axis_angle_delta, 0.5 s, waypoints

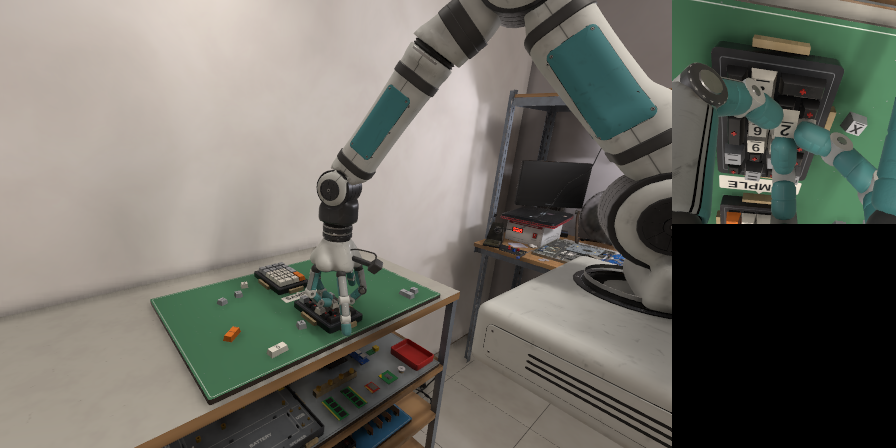R 493 181 51, 0 0 -100, 67 74 0, 14, tips 0 -15 133, 102 -33 138, 9 12 133, -9 12 133, -102 -33 138. Base. Camera -27 583 415, 76 -58 -27, -60 -80 4

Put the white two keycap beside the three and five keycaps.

position: 0.1 0.0 -1.3; rotation: 0.38 0.19 -0.91 1.1; gripper: 1.5; thumb: 0.0 -0.1 0.0; index: 0.0 0.0 0.0; middle: 0.1 0.1 0.0; ring: 0.0 0.1 0.0; little: 0.0 0.0 0.0
base: 0.0 0.0 0.0
